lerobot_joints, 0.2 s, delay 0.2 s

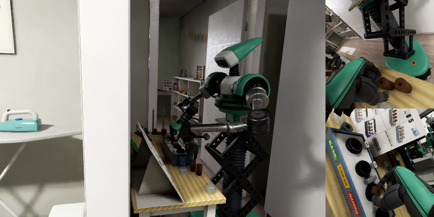R joints 50 35 -76 124 14 -87 49, 399 -30 94, 12 -24 -96, 90 44 0, 14, tips 17 26 124, 16 66 125, 6 45 63, -10 43 56, -22 42 51. L joints 50 58 -61 94 104 -87 -101, 377 236 61, 0 0 -100, 63 77 0, 27, tips 15 -17 125, 15 -75 126, 6 -43 74, -10 -40 66, -21 -39 60. Torso joints 291. Base. Camera 826 1310 549, -24 -95 -18, -97 24 3
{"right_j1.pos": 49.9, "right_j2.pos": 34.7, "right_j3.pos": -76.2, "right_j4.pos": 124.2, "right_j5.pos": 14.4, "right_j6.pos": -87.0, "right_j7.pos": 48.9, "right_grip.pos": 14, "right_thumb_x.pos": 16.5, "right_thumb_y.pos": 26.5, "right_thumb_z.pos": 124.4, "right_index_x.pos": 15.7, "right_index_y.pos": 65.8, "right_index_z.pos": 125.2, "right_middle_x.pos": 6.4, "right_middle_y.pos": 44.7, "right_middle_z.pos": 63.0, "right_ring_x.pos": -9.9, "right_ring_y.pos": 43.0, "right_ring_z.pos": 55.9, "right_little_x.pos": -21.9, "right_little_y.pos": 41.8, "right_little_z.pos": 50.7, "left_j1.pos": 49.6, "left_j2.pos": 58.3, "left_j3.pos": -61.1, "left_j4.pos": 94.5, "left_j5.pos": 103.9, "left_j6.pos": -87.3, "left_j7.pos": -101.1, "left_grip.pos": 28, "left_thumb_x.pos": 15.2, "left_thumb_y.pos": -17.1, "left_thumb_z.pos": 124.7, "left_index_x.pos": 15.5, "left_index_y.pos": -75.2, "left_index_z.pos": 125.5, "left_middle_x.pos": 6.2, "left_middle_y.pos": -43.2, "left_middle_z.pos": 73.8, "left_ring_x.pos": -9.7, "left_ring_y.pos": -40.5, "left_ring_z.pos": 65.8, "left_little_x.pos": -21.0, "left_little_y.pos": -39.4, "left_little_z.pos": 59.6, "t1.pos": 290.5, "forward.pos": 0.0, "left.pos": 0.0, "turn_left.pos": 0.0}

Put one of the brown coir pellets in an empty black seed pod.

{"right_j1.pos": 49.7, "right_j2.pos": 34.8, "right_j3.pos": -76.3, "right_j4.pos": 124.1, "right_j5.pos": 14.3, "right_j6.pos": -86.8, "right_j7.pos": 48.9, "right_grip.pos": 0, "right_thumb_x.pos": 18.2, "right_thumb_y.pos": 43.5, "right_thumb_z.pos": 120.0, "right_index_x.pos": 18.0, "right_index_y.pos": 49.2, "right_index_z.pos": 120.2, "right_middle_x.pos": 6.5, "right_middle_y.pos": 44.8, "right_middle_z.pos": 62.9, "right_ring_x.pos": -10.0, "right_ring_y.pos": 43.2, "right_ring_z.pos": 55.9, "right_little_x.pos": -21.6, "right_little_y.pos": 41.8, "right_little_z.pos": 50.6, "left_j1.pos": 49.6, "left_j2.pos": 58.3, "left_j3.pos": -61.1, "left_j4.pos": 94.5, "left_j5.pos": 103.9, "left_j6.pos": -87.4, "left_j7.pos": -101.1, "left_grip.pos": 25, "left_thumb_x.pos": 15.2, "left_thumb_y.pos": -19.5, "left_thumb_z.pos": 124.7, "left_index_x.pos": 14.5, "left_index_y.pos": -74.5, "left_index_z.pos": 125.5, "left_middle_x.pos": 6.2, "left_middle_y.pos": -43.2, "left_middle_z.pos": 74.8, "left_ring_x.pos": -9.7, "left_ring_y.pos": -40.5, "left_ring_z.pos": 66.8, "left_little_x.pos": -21.0, "left_little_y.pos": -38.4, "left_little_z.pos": 59.6, "t1.pos": 290.4, "forward.pos": 0.0, "left.pos": -0.1, "turn_left.pos": 0.0}
